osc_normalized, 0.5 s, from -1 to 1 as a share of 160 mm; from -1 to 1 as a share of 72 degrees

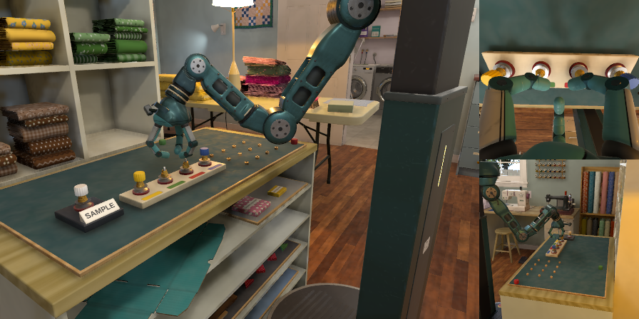R 377 350 868, 0 1 -100, -33 -94 -1, 32, tips 0 -24 136, 21 12 136, -21 12 136. Base. Camera -338 844 1145, 66 -68 -32, -72 -69 -1

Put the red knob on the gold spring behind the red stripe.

[-0.002, -0.716, 0.055, -0.005, 0.003, -0.103, 0.57, 0.000, 0.000, 0.000, 0.000, 0.000, 0.000, 0.000, 0.000, 0.000, 0.000, 0.000, 0.000]
